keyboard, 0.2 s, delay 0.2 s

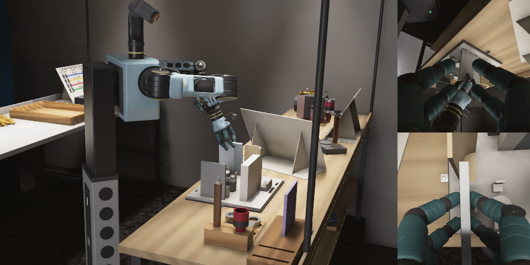R 152 623 2185, 44 89 -14, -41 6 -91, 3, tips 18 -9 130, 19 10 131, -19 10 131, -19 -9 130. L 46 508 2464, 17 81 -56, 96 0 28, 19, tips 19 17 131, 19 -18 131, -19 -17 131, -19 17 131. Base. Camera 743, 0 25 97, 100 -2 0

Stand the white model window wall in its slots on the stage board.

R> d1 f2 w3 k1 x3
